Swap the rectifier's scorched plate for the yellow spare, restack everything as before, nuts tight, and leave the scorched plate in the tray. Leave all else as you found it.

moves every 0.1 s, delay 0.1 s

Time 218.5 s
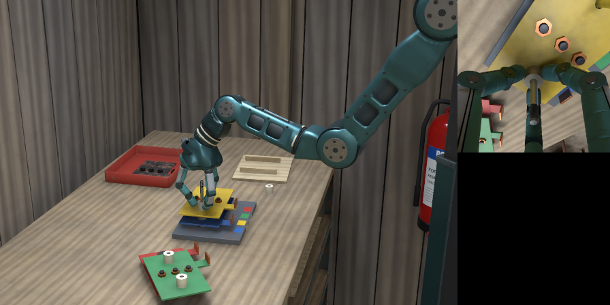C520 R483659595500600500600500494024t500479652i517510652m482510652e559613565

hold
Rm498501501
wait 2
R500491500
R500480500
R500468500
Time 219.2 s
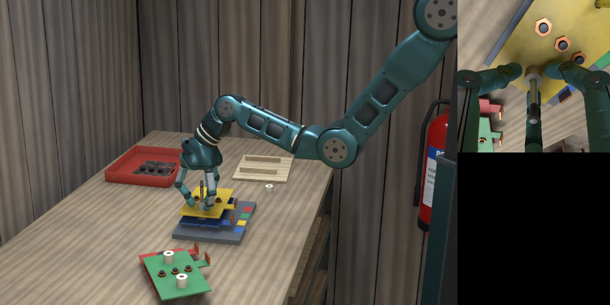C520 R483658595500600500600500494032t500475653i521512653m479512653e559612565

R501461500
R501458502
R503461505500501500500
R510473513500504500500
R518485523500506499500
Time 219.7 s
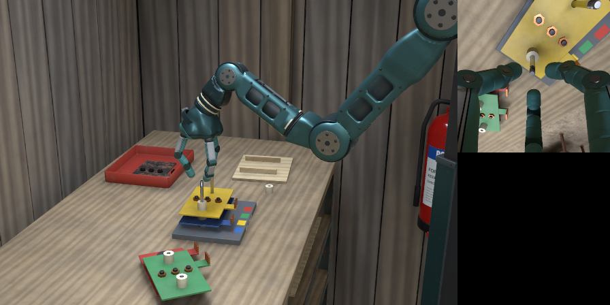C520 R484638596499600500600501493032t500475653i521512653m479512653e555609568

R526494533499509499500
R531498540499511500500
R534501543500513500500
R534501544500513500500
R534500544500512500500
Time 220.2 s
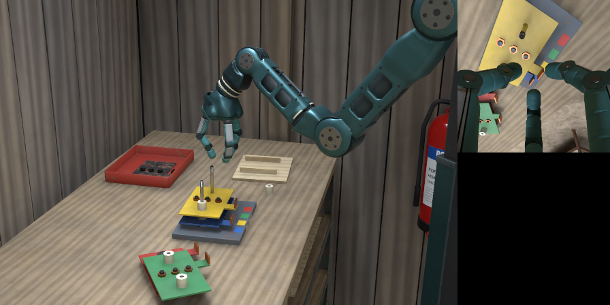C520 R498635614499600500597501476032t500475653i521512653m479512653e561610575

R534500544500512499500
R534500544501513499500
R533501544501513500500
R533505543500512500500
R531511540500511500500
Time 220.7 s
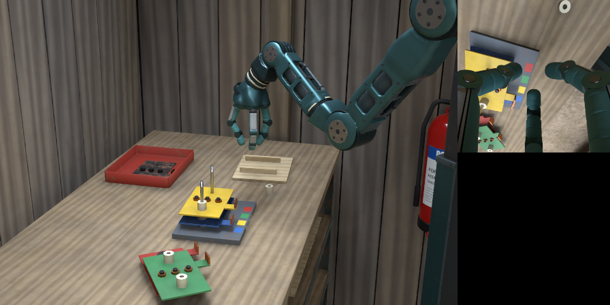C520 R516635637499600500589501454032t500475653i521512653m479512653e568609584

R525520532501509499500
R517528523501507499500
R510534513501504500500
R505537506501502500500
R502539502
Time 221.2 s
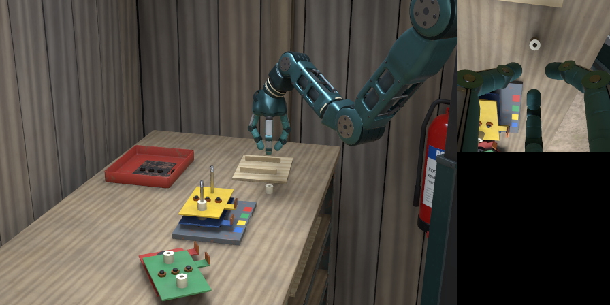C520 R527646652500600500581500442032t500475653i521512653m479512653e574609588

R501537501
R500531500
R500523500
R500512499
hold
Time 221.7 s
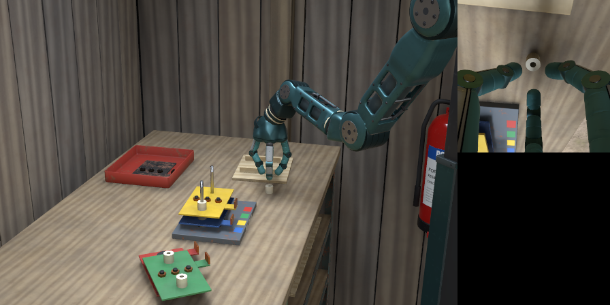C520 R528664653500600500581500441032t500475653i521512653m479512653e576611586

R500499500
hold
R500500500
R499506500
R499513500
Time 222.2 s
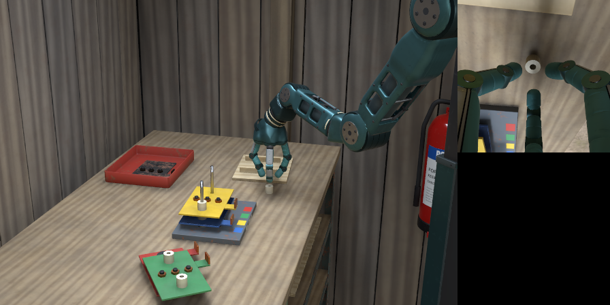C520 R528665653500600500581500441032t500475653i521512653m479512653e576611586

R499516500
R500516500
R500514500
R500510500
R500505500
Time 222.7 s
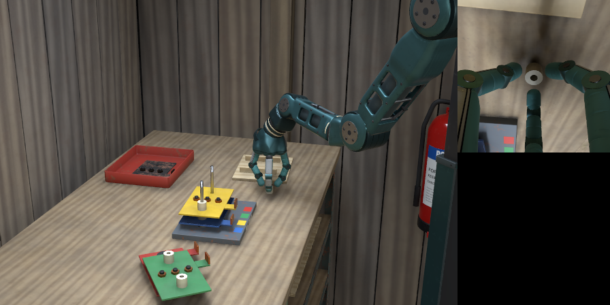C520 R528672653500600500581500441032t500475653i521512653m479512653e576611586

hold
hold
Rt500504500i497498500m503498500
Rt500509500i492496500m508496500
Rt500502499i497498499m503498499
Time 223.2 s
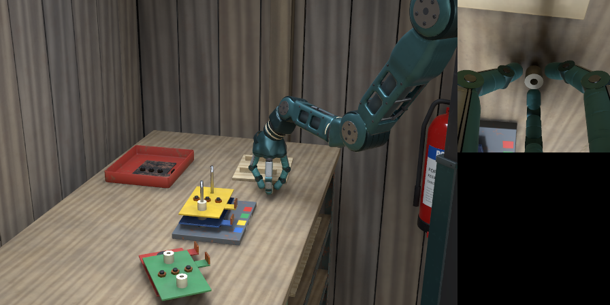C520 R528674653500600500581500441029t500478653i520511653m480512653e576611586

Rt500506498i493496497m507496497
Rt500505500i496498500m504498500
Rt500504501
Rt500500499i498499499m502499499
Rt500503497i494496496m506496496
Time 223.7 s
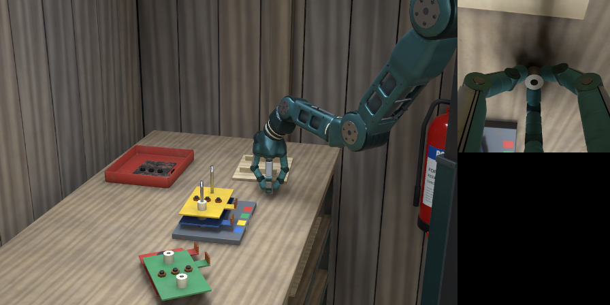C520 R528673653500600500581500441018t500483653i515509653m485509653e576611586

Rt500504497i493496495m507496495
hold
Rt500504498
Ri494497497m506497497
hold
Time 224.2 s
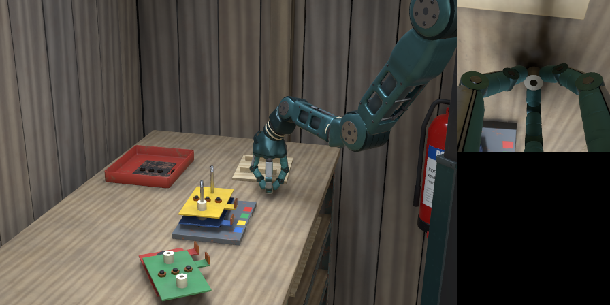C520 R528674653500600500581500441017t500483652i514508651m485508651e576611586

R500498500
R500491500
R500482500
R500470500
R500462500
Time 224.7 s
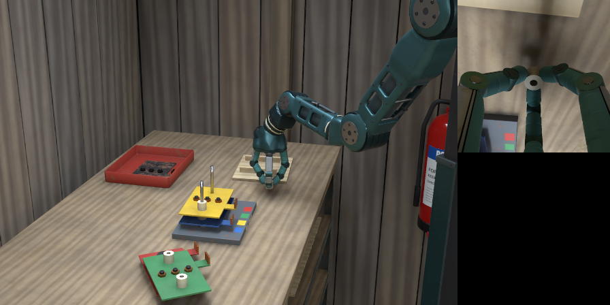C520 R528668653500600500581500441017t500483652i514508651m485508651e576611586

R500458500
R500458500
R497458498499499500500
R493459494499498500500
R485463488500496500500
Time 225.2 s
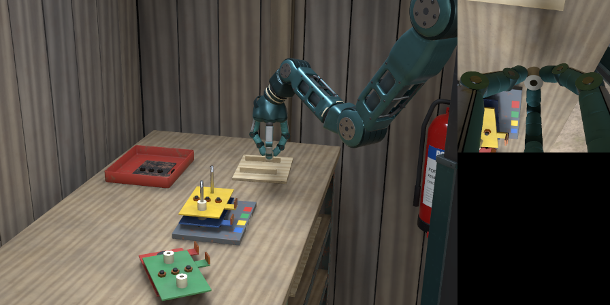C520 R527646652499600500581501442017t500483652i514508651m485508651e575610588

R478469480500494500500
R469479472499491500500
R463489467499489499500
R459497465500488499500
R459499465500488500500
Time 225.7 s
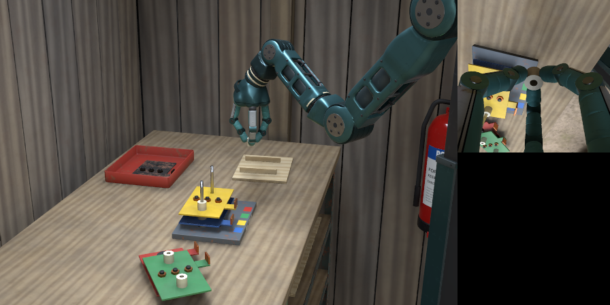C520 R512635639500600500589500455017t500483652i514508651m485508651e567607587

R460500465500488501500
R461500466500489501500
R466501471500491500500
R473504477499492500500
R483508486
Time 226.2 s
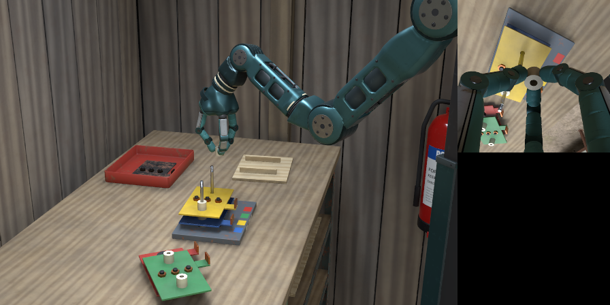C520 R492635622500600500596500473017t500483652i514508651m485508651e557605580

R493512493500498501500
R499509498
R500503499
hold
hold
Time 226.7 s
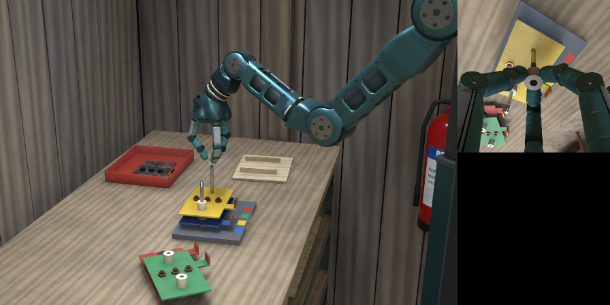C520 R489639620500600500597500476017t500483652i514508651m485508651e556605578

hold
R500502501
R500504501
R500505501
R500504500
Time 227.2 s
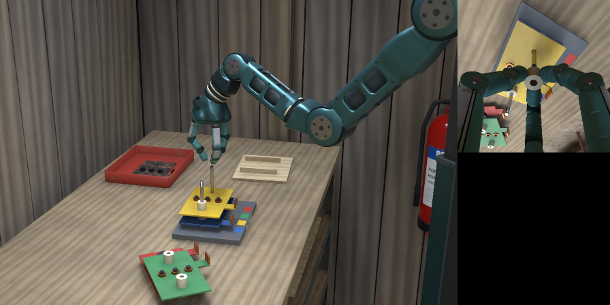C520 R489640620499600500597501476017t500483652i514508651m485508651e556605578

R500504500
R500504500
R500505500
R500505500
R500506500
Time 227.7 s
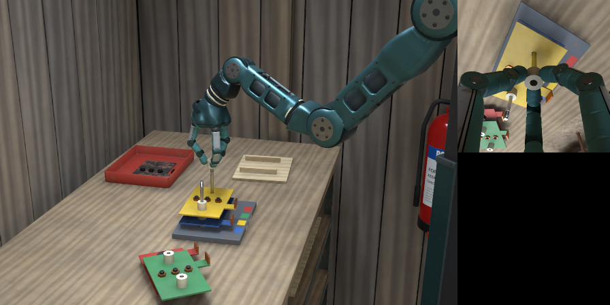C520 R489642620499600500597501476017t500483652i514508651m485508651e556606578

R500506500
R500505500
R500504500500499500500
R500504500
R500504500
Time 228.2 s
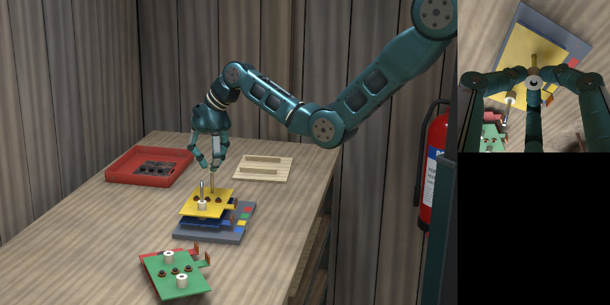C520 R489645620500600500597500477017t500483651i514508651m485508651e557606578

R500505500
R500506500
R500506500
R500505500
R500505500
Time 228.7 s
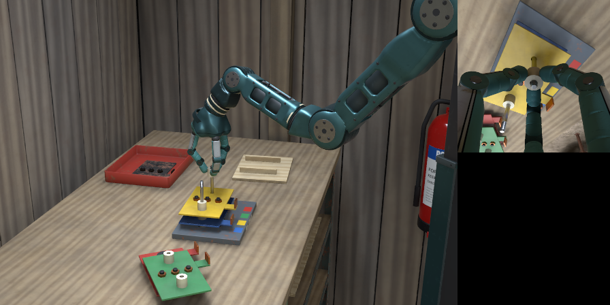C520 R489648620500600500597500477017t500483651i514508651m485508651e557607577

R500506500
R500506500
R500506500
R500505500
R500505500
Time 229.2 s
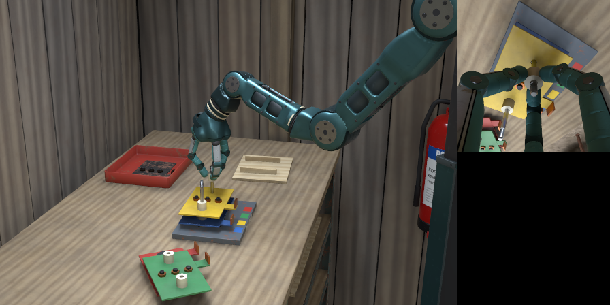C520 R489651620500600500597500477017t500483651i514508651m485508651e558607577

R500506500
R500506500
R500506500
R500506500
R500506500
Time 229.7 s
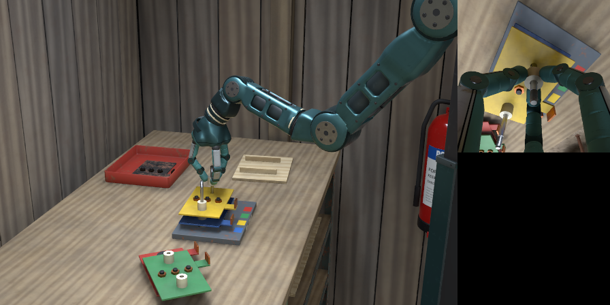C520 R489654620500600500597500477017t500483651i514508651m485508651e558607577

R500506499
R500506499
R500505500
R500505500
R500505500
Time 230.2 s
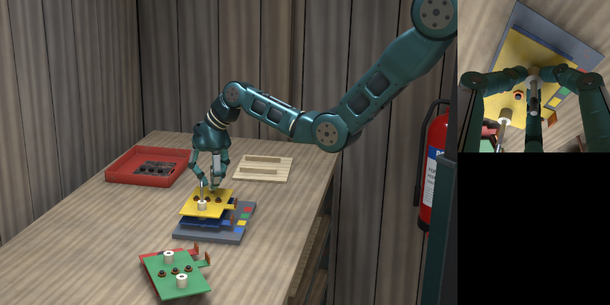C520 R489657620500600500597500477017t500483651i514508651m485508651e558608576

R500506500
R500505500t500502499i495498498m505498498
Rt500501499i498499499m502499499
R500501500t500499500i501500500m499500500
Rt500499500i501501500m499501500
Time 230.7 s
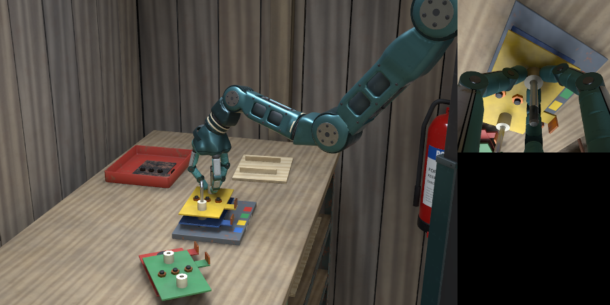C520 R489659620500600500597500477018t500482651i515508652m485509652e559608576

Rt500498500i502501500m498501500
Rt500497500i502501500m498501500
Rt500497500i503502500m497502500
Rt500497500i504502500m497502500
Rt500497501m497502501
Ri503502501
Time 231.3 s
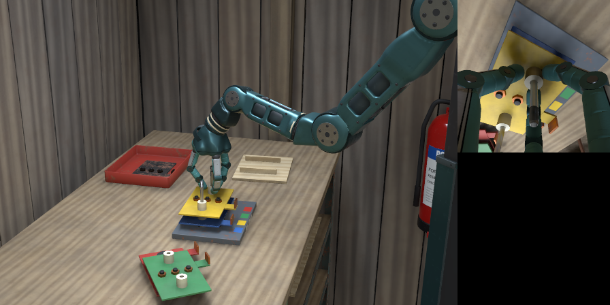C520 R489659620500600500597500477027t500478652i518511652m481511652e559608576

hold
Rt500499500
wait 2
R500490500t500495500i504503500m495503500
R500480500t500489500i509505500m490506500
R500468500t500485500i513508500m486508500
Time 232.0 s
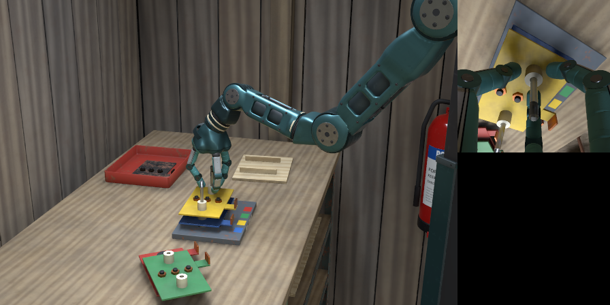C520 R489657620499600500597501477037t500473652i523513653m477513653e559608576

R500461499t500483500i516509500m484509500
R500458498t500483500i516509500m484509500
R500461495t500482500i516509500m484509500
R498473486500497499500t500482500i516509500m484509500
R496485476500495499500t500482500i517510500m484509500
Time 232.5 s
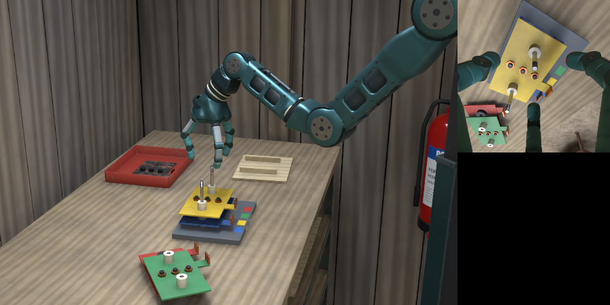C520 R489637618499600500597501477090t500446653i545526653m454526653e556605578

R495494469500494500500t500483500i516510500m484509500
R496499467499494500500t500483500i516509499m484509499
R496501466499494500500t500485500i514508499m485509499
R496500467500494500500t500489499
R496500467500493500500i505503500
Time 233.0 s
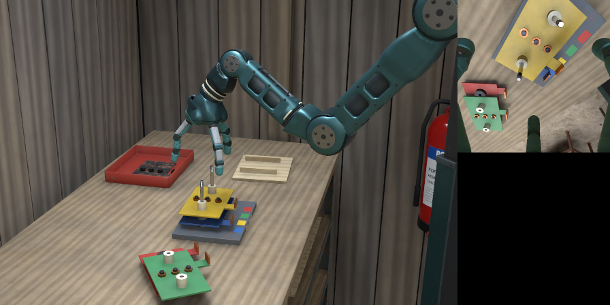C520 R486635602499600500599501488146t500419653i570540652m430541652e555608572

R495500467500493500500t500498500
R495500467499494500500
R496500467499494499500
R496499467500493500500t500501500
R496500467500493500500
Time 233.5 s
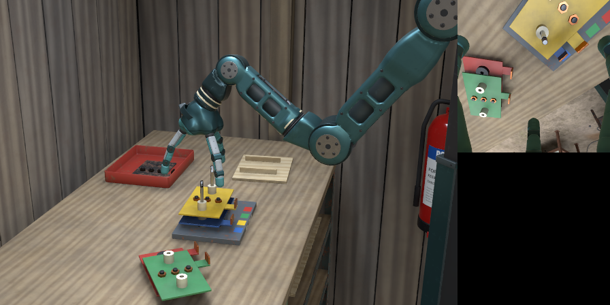C520 R484635585500600500600500500148t500415652i573542653m427542652e555610564

R496500467500494500500
R496500467500494500500
R495500467500494500500
R495500467499494500500
R495500467499494500500
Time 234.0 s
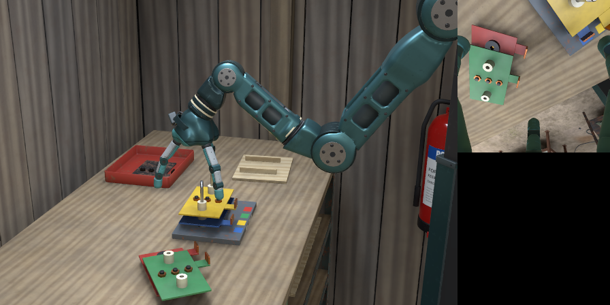C520 R482635567500600500599500511148t500416652i573542653m427542652e554611556

R496500467500493500500
R496500467500493500500
R496500467500494500500
R495502467500494500500
R495505468500494500500
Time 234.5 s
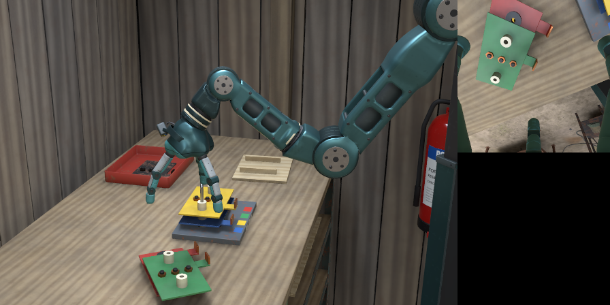C520 R479635549500600500597500523148t500416652i573542653m427542652e553611549

R496511471499494500500
R497518473499495500500
R498526479500496500500
R498532484500497500500
R499537490
